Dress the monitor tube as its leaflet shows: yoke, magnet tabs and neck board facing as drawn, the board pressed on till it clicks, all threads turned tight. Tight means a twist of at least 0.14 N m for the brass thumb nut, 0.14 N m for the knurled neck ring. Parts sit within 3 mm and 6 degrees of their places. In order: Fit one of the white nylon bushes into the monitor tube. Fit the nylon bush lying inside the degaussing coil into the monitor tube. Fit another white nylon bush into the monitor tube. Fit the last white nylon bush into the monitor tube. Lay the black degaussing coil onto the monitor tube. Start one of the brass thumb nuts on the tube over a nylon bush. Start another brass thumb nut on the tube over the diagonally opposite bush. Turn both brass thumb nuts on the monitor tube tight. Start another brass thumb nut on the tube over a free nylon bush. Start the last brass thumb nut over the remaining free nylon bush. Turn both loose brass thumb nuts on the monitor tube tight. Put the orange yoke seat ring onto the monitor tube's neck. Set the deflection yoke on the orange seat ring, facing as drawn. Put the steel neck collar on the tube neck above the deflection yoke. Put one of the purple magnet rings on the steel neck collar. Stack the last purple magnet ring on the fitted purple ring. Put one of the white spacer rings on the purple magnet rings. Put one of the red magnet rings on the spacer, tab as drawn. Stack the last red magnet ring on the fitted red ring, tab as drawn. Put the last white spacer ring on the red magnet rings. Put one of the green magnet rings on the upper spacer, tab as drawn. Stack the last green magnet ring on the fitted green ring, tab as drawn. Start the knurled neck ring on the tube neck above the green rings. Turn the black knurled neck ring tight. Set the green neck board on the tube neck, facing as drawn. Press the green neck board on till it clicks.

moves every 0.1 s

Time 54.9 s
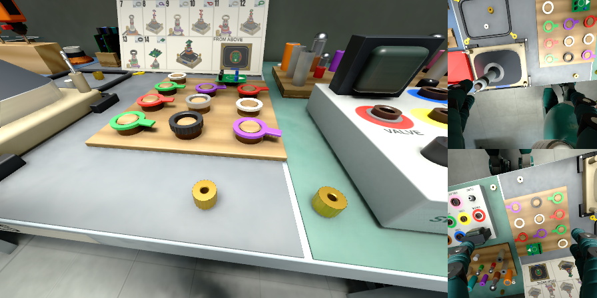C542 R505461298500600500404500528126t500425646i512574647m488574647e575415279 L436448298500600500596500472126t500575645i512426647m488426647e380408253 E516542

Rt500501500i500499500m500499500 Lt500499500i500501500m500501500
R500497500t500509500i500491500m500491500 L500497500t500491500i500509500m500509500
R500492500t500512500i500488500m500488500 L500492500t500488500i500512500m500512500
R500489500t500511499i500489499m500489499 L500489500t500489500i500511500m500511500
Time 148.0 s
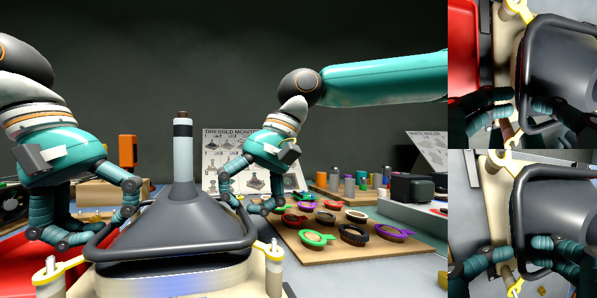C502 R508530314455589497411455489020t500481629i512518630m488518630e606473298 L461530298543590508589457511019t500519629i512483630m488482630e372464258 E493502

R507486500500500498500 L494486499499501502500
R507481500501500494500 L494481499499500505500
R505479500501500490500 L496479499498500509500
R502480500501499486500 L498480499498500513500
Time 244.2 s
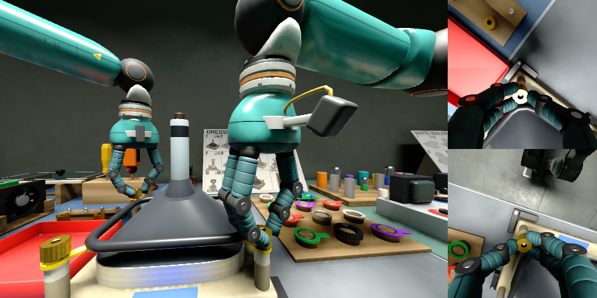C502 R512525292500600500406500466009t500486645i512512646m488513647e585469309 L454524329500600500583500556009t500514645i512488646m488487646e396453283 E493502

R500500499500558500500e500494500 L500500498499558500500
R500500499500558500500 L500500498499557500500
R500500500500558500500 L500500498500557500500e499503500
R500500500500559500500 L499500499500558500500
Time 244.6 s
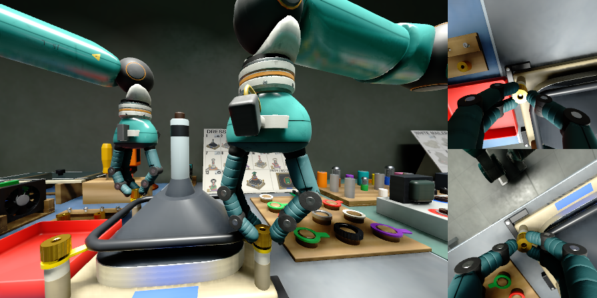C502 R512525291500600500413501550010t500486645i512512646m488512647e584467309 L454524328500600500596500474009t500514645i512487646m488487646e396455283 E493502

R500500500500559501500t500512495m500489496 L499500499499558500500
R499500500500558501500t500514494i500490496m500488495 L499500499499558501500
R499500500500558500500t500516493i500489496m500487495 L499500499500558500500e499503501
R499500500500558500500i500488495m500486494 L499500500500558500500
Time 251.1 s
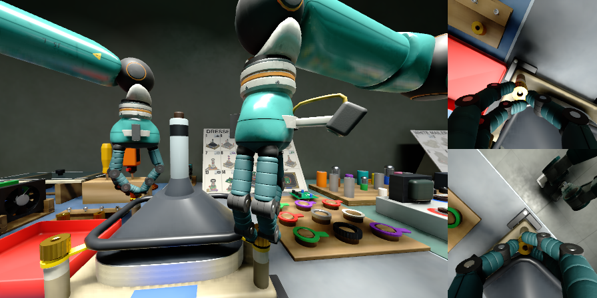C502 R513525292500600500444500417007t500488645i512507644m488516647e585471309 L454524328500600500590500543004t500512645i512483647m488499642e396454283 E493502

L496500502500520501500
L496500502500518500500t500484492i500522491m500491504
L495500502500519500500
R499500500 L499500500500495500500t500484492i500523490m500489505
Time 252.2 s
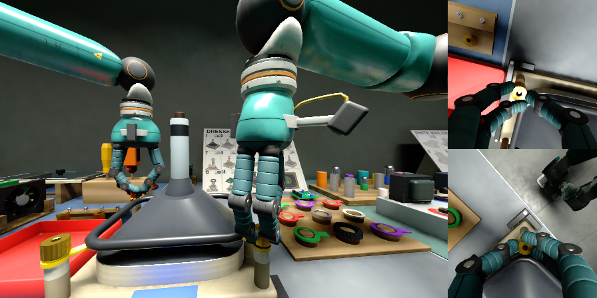C502 R513525292500600499444500417009t500487645i512507645m488517647e585471309 L454524328500600499596500526005t500513645i512482647m488499642e396455283 E493502

Rt500498500i500503500m500502500 Lt500503500i500498500m500497501
Rt500497500i500505500m500503500 Lt500503500i500497500m500495501
Rt500494500i500511501m500505500 L499501501t500506500i500495500m500488502
Rt500494500i500513502m500504499 Lt500506500i500496499m500481504
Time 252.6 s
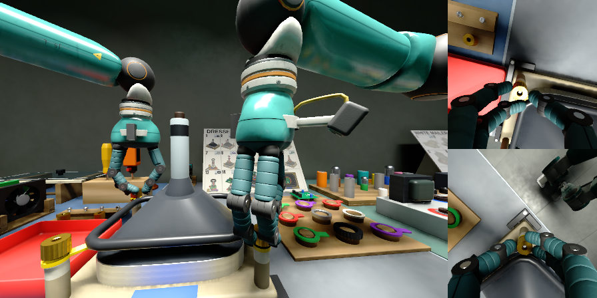C502 R513525292500600500444500417019t500482645i512514645m488522647e585471309 L454524328500600499596500526013t500518645i512478647m488497641e396455283 E493502

Rt500496500i500512501m500501499 Li500499499m500478505
Ri500505501m500498499 Li500502499m500476506
Ri500501500 Li500503500m500482504
Lm500498501
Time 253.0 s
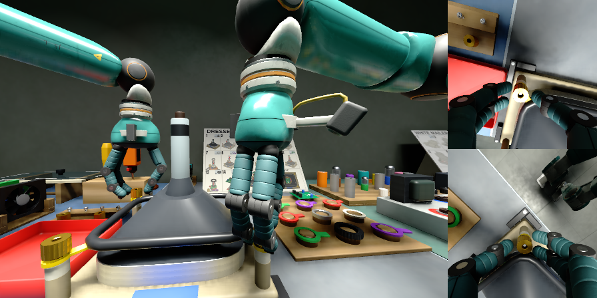C502 R513525292500600500444500417025t500479645i512521646m488521646e585471309 L454524328500600499596500527028t500521645i512479647m488473647e396455283 E493502

Ri500499500m500499500 Lm500505500
hold
Lm500504500
hold
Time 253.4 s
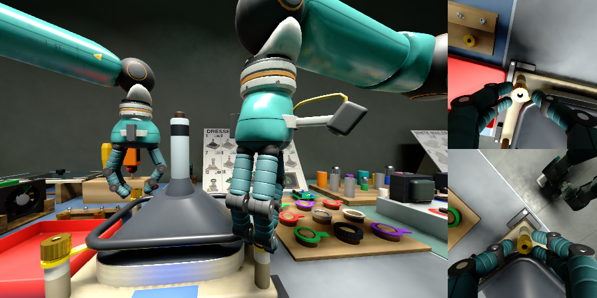C502 R513525292500600500444500417024t500479645i512520646m488520646e585471309 L454524328500600499596500527024t500521645i512480647m488479647e396455283 E493502

R500497500t500493500i500507500m500507500 L500496500t500508500i500493500m500494500
R500489500t500484500i500515500m500515500 L500488500t500515500i500485500m500485500
R506482503500501500500t500477500i500523500m500523500 L497478499500501500500
R520480509500504500500t500479500i500521500m500521500 L489468498500505500500
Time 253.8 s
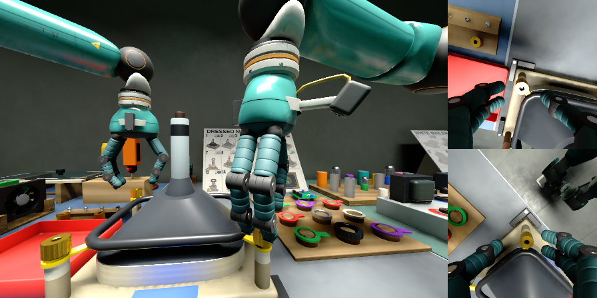C502 R515519293500600500443500418059t500461646i512537647m488537647e586468309 L453517328500600499597500525050t500534645i512467647m488467647e396453282 E493502

R534482516500507500500 L480461498500509500500
R546486521500508500500i500507500 L474458497500511500500e487481482
R553489524500509500500m500503500 L469459496500512500500
R555490526500510500500 L466460496500512500500
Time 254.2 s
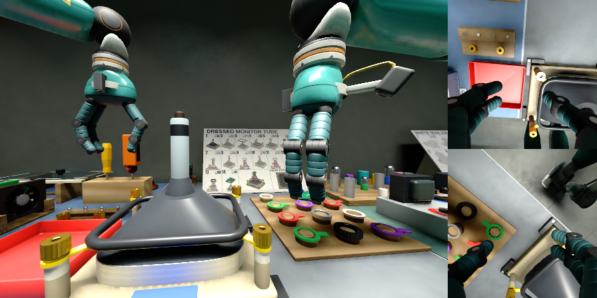C502 R535513302499600500433499426078t500452645i512547647m488547647e606464297 L441499326500600500600500508054t500536645i512465647m488465647e389446274 E493502

R555492526500510499500 L465461496500512500500
R555493526500509499500e537488459 L464461497500512501500
R555493526500509499500e529486461 L465463496499512501500
R555493526500510500500 L466466496499512500500
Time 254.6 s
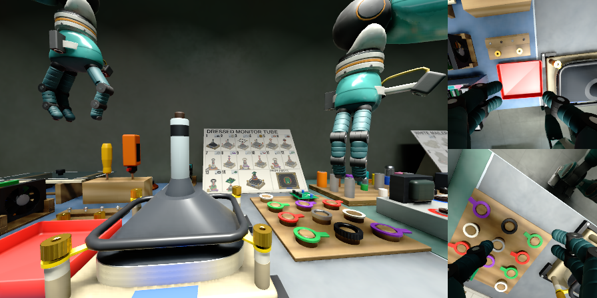C502 R559510314500600499423499437079t500452645i512547647m488547647e623458280 L425483325500600500599500490054t500536645i512465647m488465647e384442267 E493502

R555494526500510500500 L469472497500510500500
R555494526501510499500 L476482498
R555495525501510499500 L485492498500502501500
R554495526500509500500 L493498499
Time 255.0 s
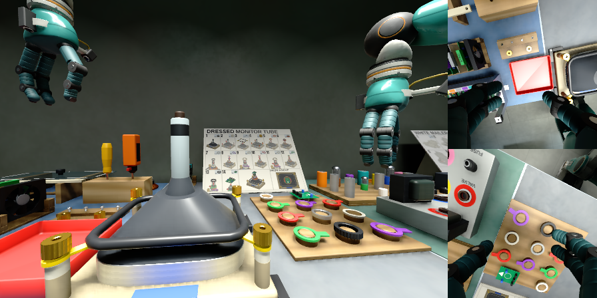C502 R584507325500600500414500449079t500452645i512547647m488547647e629455267 L416476324500600500598500482054t500536645i512465647m488465647e381441262 E493502

R554495526500509500500
R555496526500510499500
R555496526501510499500 L500500501
R555497526501510499500
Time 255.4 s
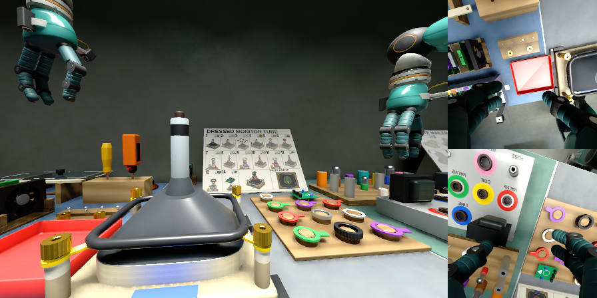C502 R608505336500600500407500462079t500452645i512547647m488547647e630455265 L416476324500600500598500482054t500536645i512465647m488465647e381441262 E493502

R552498525500509500500
R547500523500507500500e494504514
R538502519501505499500
R527503514
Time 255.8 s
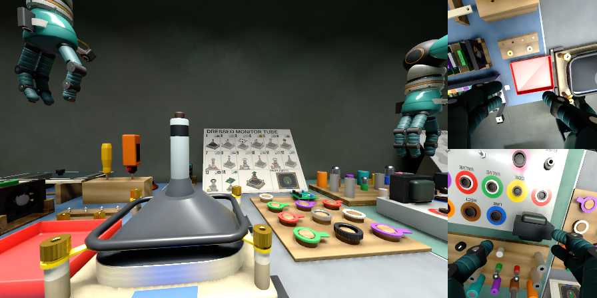C502 R627506345499600500404499471079t500452645i512547647m488547647e628458271 L416476324500600500598500482054t500536645i512465647m488465647e381441262 E493502

R515504509500501499500
R506502504
hold
hold
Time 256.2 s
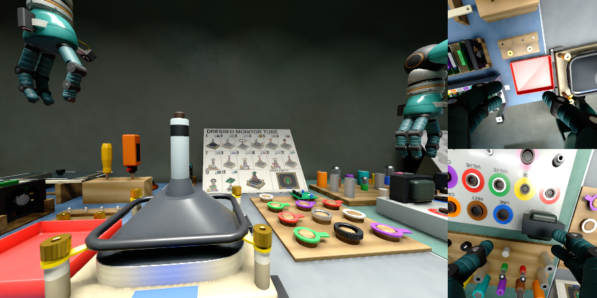C502 R630507347500600500404500472079t500452645i512547647m488547647e627459273 L416476324500600500598500482054t500536645i512465647m488465647e381441262 E493502

hold
B500498501
B500496502
R501500500 B499493503
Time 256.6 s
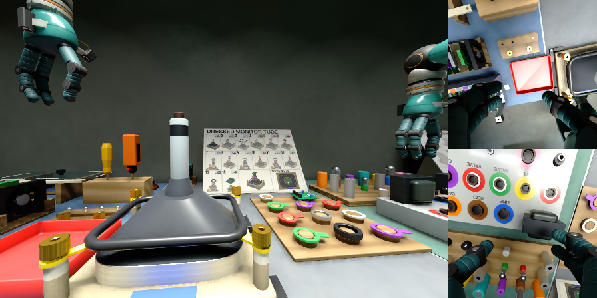C502 R630507347500600500404500472079t500452645i512547647m488547647e627459273 L416476324500600500598500482054t500536645i512465647m488465647e381441262 E493502

B499490504
B499488506
L501500500 B500486507
B499483508
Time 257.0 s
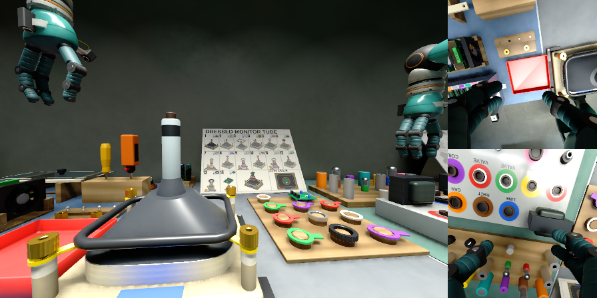C502 R630506347500600500404500472079t500452645i512547647m488547647e626459273 L416476324500600500598500482054t500536645i512465647m488465647e381441263 E493502

B499481509
B499479510
B499477511
B499474512
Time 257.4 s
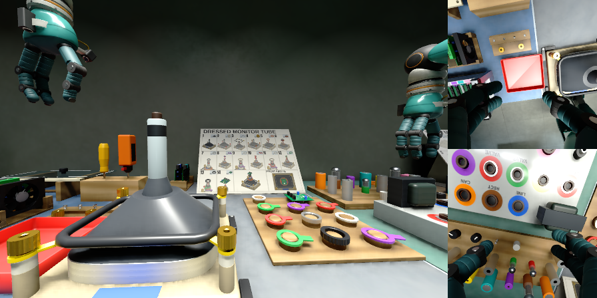C502 R630506347500600500404500472079t500452645i512547647m488547647e626459272 L416476324500600500598500482054t500536645i512465647m488465647e380441263 E493502

B499472513
B498471514
B498470515
B498468515
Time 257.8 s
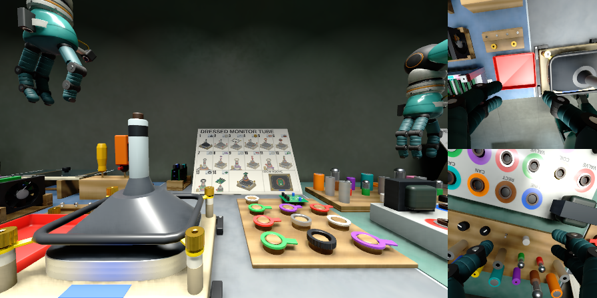C502 R630506347500600500404500472079t500452645i512547647m488547647e626459272 L416476324500600500598500482054t500536645i512465647m488465647e380441263 E493502

B499466516
B499465516
B498464517
B498463518
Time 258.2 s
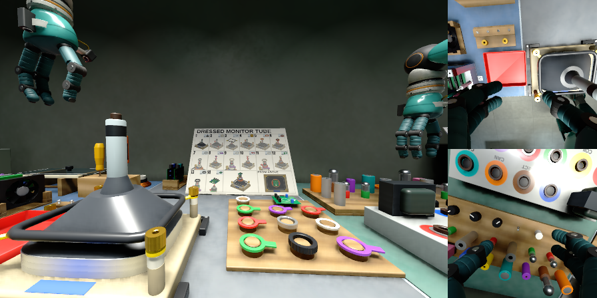C502 R630507347500600500404500472079t500452645i512547647m488547647e626459272 L416476324500600500598500482054t500536645i512465647m488465647e380441263 E493502

B498462518
B498461518
B498461519
B499460519
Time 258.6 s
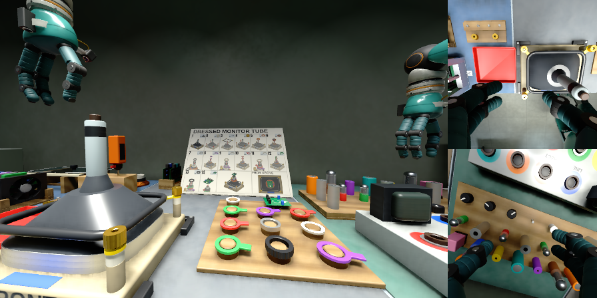C502 R630507347500600500404500472079t500452645i512547647m488547647e625459272 L416476324500600500598500482054t500536645i512465647m488465647e380441263 E493502

B499460519
B498460519
B498460519
B498461518
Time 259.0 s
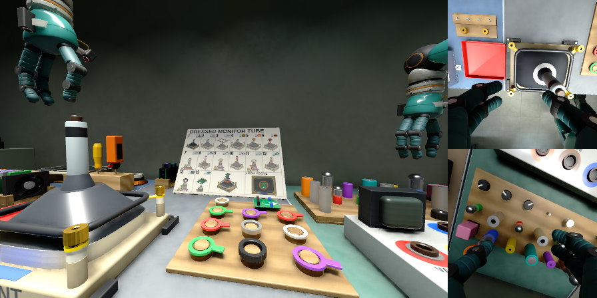C502 R630507347500600500404500472079t500452645i512547647m488547647e625459272 L416476324500600500598500483054t500536645i512465647m488465647e380441263 E493502

B498461518
B498462518
B499462518
B499463518
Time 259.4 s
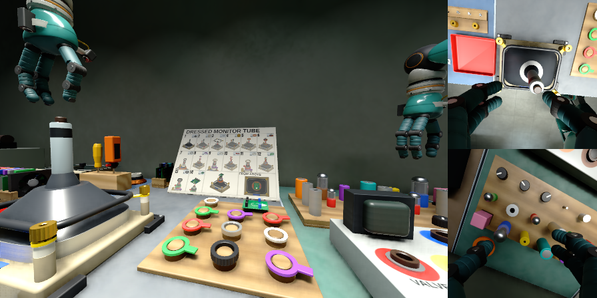C502 R630507347500600500404500472079t500452645i512547647m488547647e625459272 L416476324500600500598500483054t500536645i512465647m488465647e380441263 E493502

B498464517
B498466516
B498467516
B499468515
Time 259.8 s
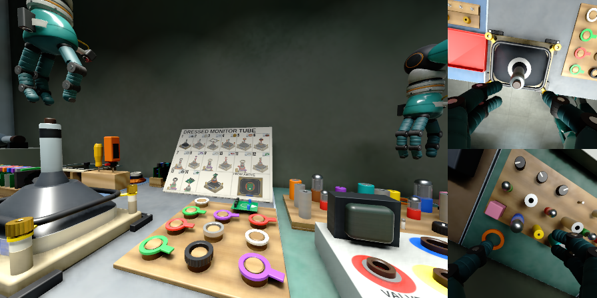C502 R630507347500600500404500472079t500452645i512547647m488547647e626459272 L416476324500600500598500483054t500536645i512465647m488465647e380441263 E493502

B499470514
B499472513
B498474513
B498476512
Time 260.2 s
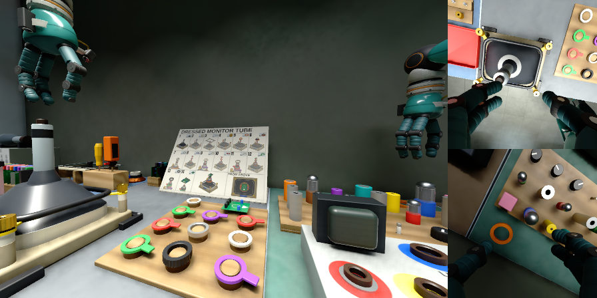C502 R630507347500600500404500472079t500452645i512547647m488547647e626459272 L416476324500600500598500483054t500536645i512465647m488465647e380441263 E493502

B499477511
B499479509
B499482508
B499485507
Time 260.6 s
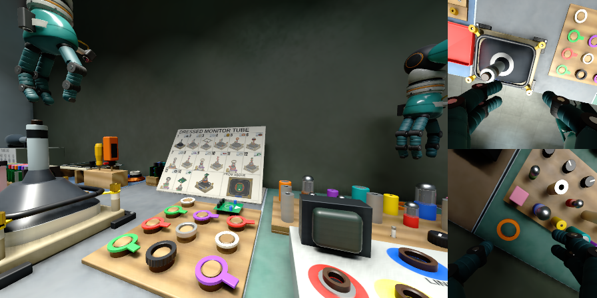C502 R630507347500600500404500472079t500452645i512547647m488547647e626459273 L416476324499600500598501483054t500536645i512465647m488465647e381441263 E493502

B499487507
B500489506
B500492504
B500494502
